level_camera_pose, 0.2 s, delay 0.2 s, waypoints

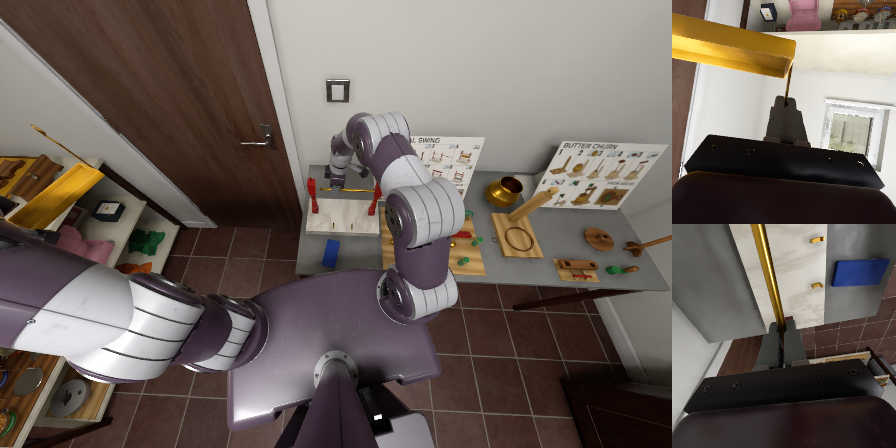R -3 711 517, -11 99 0, -5 -1 -100, 9. L -691 385 216, -77 55 32, -39 0 -92, 3. Base. Camera 920, 0 89 46, 100 0 0
R499678379489599500495499400009 L327596304423555532461500408003 B500500500

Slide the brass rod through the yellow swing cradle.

R499677379489599500495499400000 L327596304423555532461500408000
